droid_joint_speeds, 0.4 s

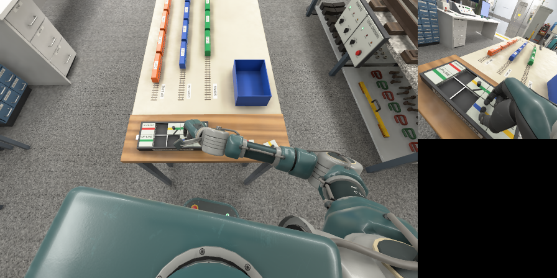R joints 40 25 -86 112 11 -55 74, 371 153 52, -10 33 -94, 89 46 7, 9, tips 15 30 124, 16 63 126, 7 44 71, -10 41 63, -21 39 57. Torso joints 758. Base. Head 11 66. Camera 111 9 676, 40 8 -91, 19 -98 0

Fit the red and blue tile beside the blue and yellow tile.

[-0.14, 0.15, 0.18, 0.42, -0.26, -0.58, 0.38, 0.84, 0.000, -0.002, 0.000, 0.000, 0.002, 0.000, -0.002, 0.000, 0.006, 0.000, 0.000, 0.005, 0.000, 0.000, 0.002, -0.002, 0.000, 0.000, 0.000, 0.00, 0.00]
